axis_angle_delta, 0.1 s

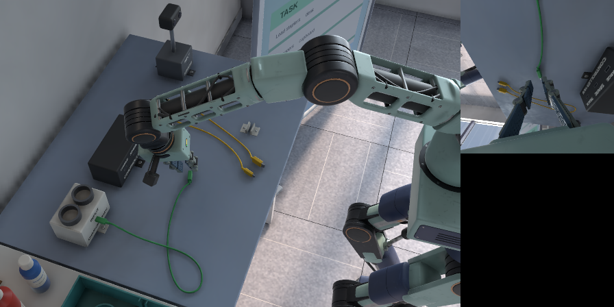R 616 107 77, -12 -37 -92, 96 20 -20, 25. Base. Camera 316 782 1077, 17 -59 -79, -96 -28 0

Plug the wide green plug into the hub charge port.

position: -0.2 -0.2 -0.5; rotation: -0.32 0.01 -0.95 1.5
base: 0.0 0.0 0.0
